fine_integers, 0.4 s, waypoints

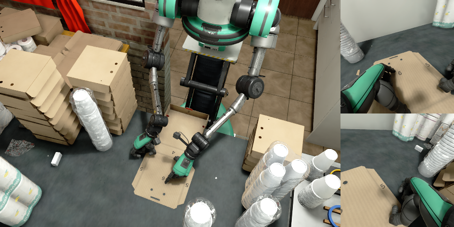R 597 -138 11, 22 23 -95, 46 -88 -11, 24, tips 16 20 106, 17 73 108, 6 44 75, -10 40 66, -21 39 60. L 620 3 11, 0 -45 -90, -100 -1 0, 76, tips 15 15 122, 15 -108 123, 6 -44 74, -10 -40 67, -21 -39 59. Base. Camera 1053 185 1192, -51 -21 -83, -35 94 -2
59732,-13754,1129,-28589,-6810,-4055,2367,1640,1986,10623,1660,7340,10767,606,4365,7451,-984,4010,6625,-2123,3895,5964,61986,312,1085,19741,-19535,4589,7582,1546,1513,12172,1491,-10751,12295,606,-4386,7449,-1010,-4001,6655,-2113,-3894,5945,0,0,0

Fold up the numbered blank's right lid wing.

59970,-13833,188,-28586,-6800,-3994,2372,1633,1980,10622,1648,7312,10712,607,4370,7487,-995,4054,6581,-2082,3900,5932,61689,527,-971,19831,-19554,4437,6113,778,724,12270,1289,-10301,12443,605,-4385,7440,-1018,-4023,6616,-2100,-3870,6005,1,5,2
